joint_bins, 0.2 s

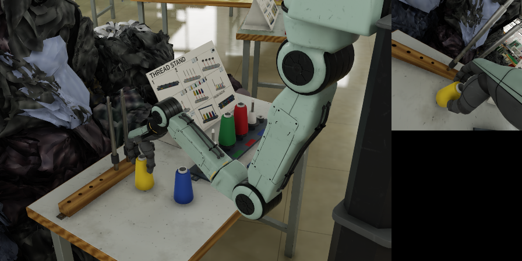R joints 0 10 106 -4 -80 6, 636 4 849, 0 0 -100, 99 -12 0, 54, tips 19 19 148, 30 93 150, 8 92 150, -13 48 80. Torso joints 638. Camera -336 761 1695, 60 -62 -51, -72 -69 -1

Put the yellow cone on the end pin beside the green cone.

128 128 128 128 128 128 102 128 130 128 128 126 128 128 125 128 128 128 128 128
